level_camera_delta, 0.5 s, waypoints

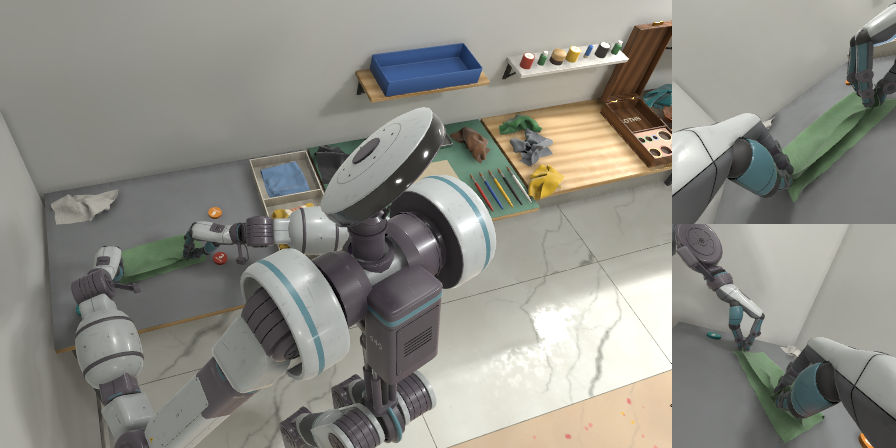R -286 1491 1020, -47 88 -4, -84 -44 32, 0, tips 23 54 153, 31 68 156, 5 58 153. L -489 1494 933, -5 97 24, 20 25 -95, 0, tips 20 -50 153, 30 -64 155, 4 -58 153. Base. Camera 1531, 8 78 61, 99 -10 0

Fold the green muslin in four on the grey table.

R505500497500500500517t499482500i498514499m500519501 L501500494500500500515t501513499i500484499m501480501 B500500500
